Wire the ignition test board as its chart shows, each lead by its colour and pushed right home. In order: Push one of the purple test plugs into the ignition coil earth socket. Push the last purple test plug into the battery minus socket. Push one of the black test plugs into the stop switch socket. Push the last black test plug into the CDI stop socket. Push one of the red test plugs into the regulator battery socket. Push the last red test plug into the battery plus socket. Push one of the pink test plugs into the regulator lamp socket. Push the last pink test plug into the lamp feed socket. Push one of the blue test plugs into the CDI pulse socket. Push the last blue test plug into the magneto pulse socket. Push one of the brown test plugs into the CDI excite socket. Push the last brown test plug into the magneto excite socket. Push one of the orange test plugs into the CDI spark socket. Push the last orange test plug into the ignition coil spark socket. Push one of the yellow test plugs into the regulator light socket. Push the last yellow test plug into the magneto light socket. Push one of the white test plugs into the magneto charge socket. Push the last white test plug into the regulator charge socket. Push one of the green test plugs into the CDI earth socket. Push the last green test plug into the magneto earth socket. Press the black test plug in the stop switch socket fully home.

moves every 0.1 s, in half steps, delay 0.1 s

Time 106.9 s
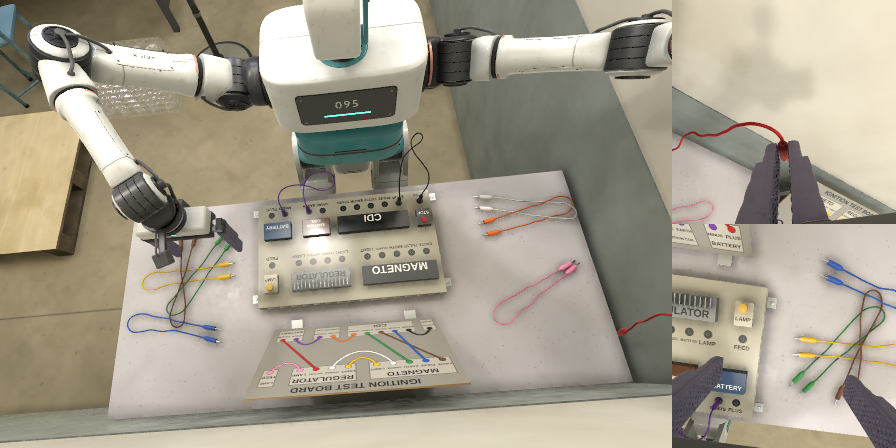C568 R412691314500600500400500494128e371612376 L599614279484567427430440461011e615628376

L462604513499516491500e537556541
L448622517501520490500e534560544
L433618521502524488500
L414604525502526486500
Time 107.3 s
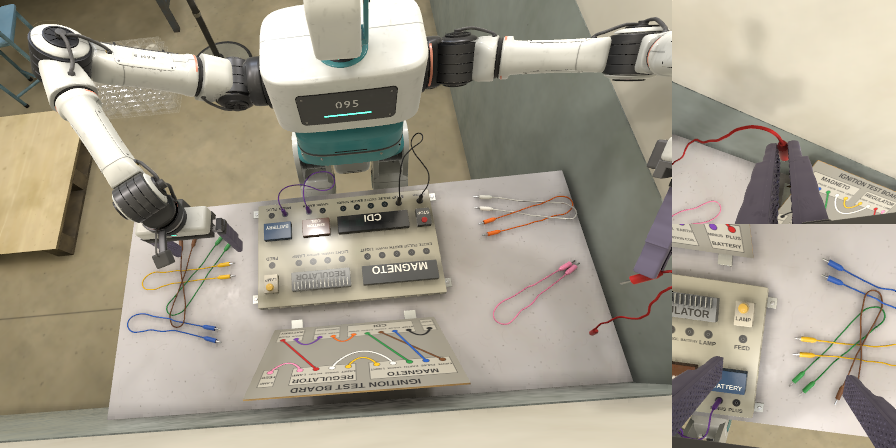C568 R412691314500600500400500494128e371612376 L591633282482566427422445470011e622639384

L402590530500528485500
L393578533498530485500
L388572536498532485500
L386570535498532485500e496500486
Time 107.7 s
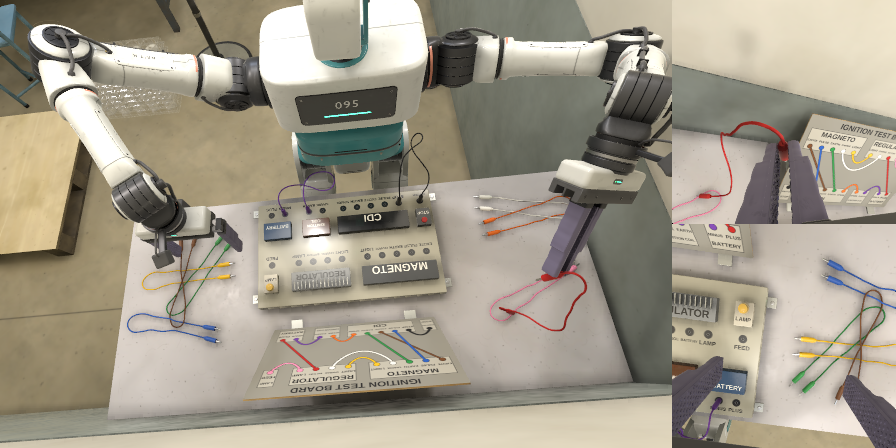C568 R412691314500600500400500494128e371612376 L570653288475568431412455487011e624645387

L385570533498532485500e493494477
L387570533498530485500
L386570535498530487500
L386570535495530488500
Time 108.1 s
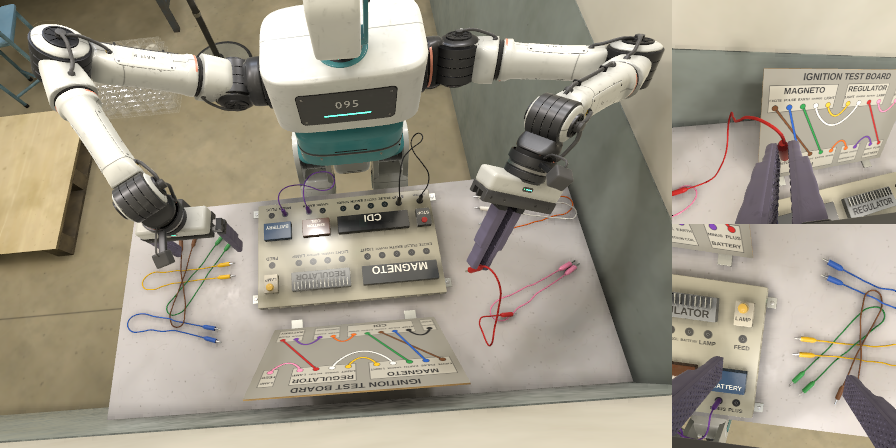C568 R412691314500600500400500494128e371612376 L545669296468571437406466509011e623645382

L387570533493532487500
L387570533493532487500e460492427
L389570534495532488500e451490422
L388568536495530488500
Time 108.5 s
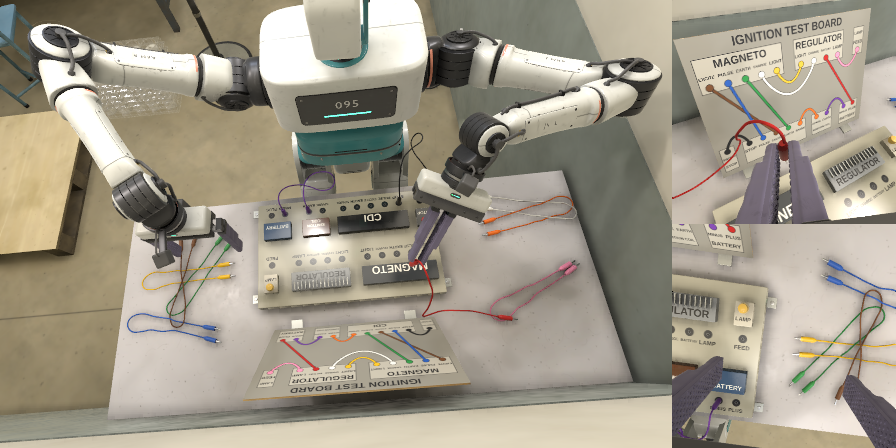C568 R412691314500600500400500494128e371612376 L520685303461572442408476532011e616644368

L388568536493530489500
L389570534491532489500
L387568533490532491500
L387568533492530491500
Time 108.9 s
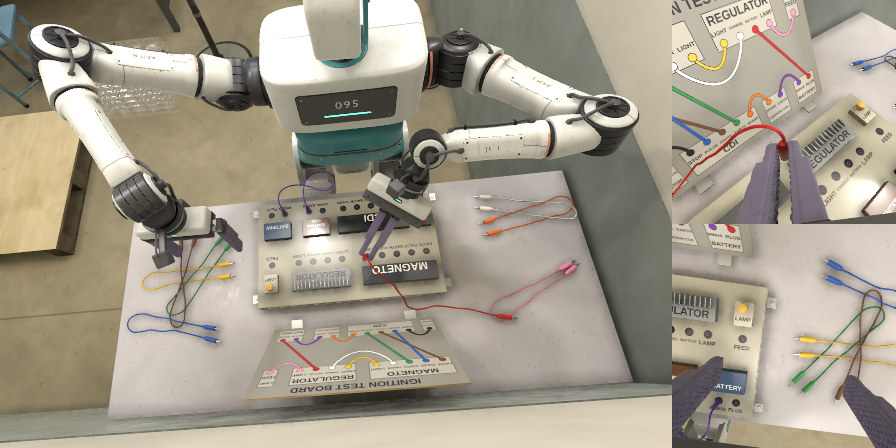C568 R412691314500600500400500494128e371612376 L495700311455573448417487553011e600645348

L389568534492530491500
L398564531490528493500
L414558525492526493500
L442558517495518496500
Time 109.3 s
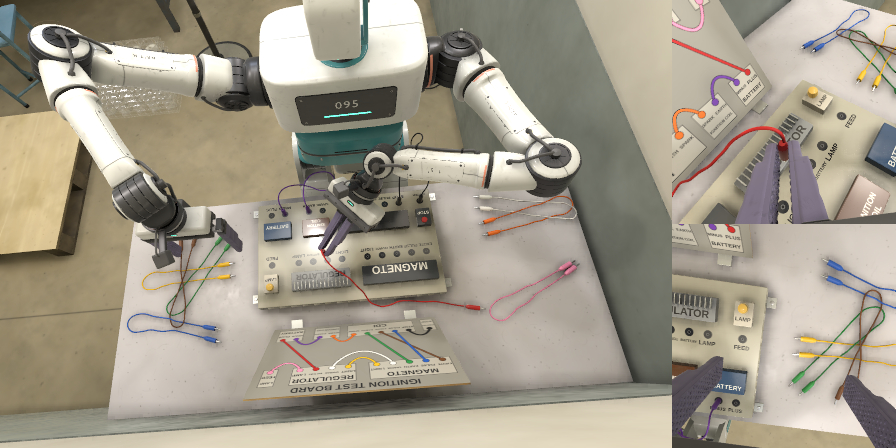C568 R412691314500600500400500494128e371612376 L471715319449573454430496571011e578653334

L466562508496510499500
L487556502498504499500
L498544499
L503526499
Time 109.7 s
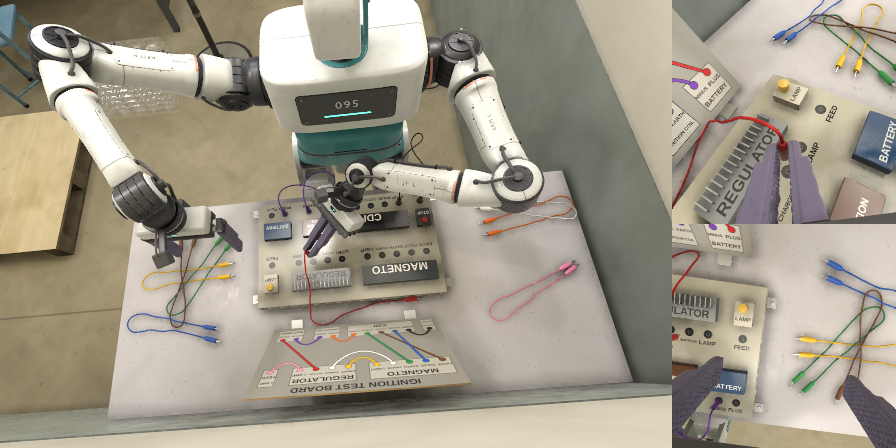C568 R412691314500600500400500494128e371612376 L462727322447573457437500578011e568661331

hold
hold
hold
L502508501501498503500
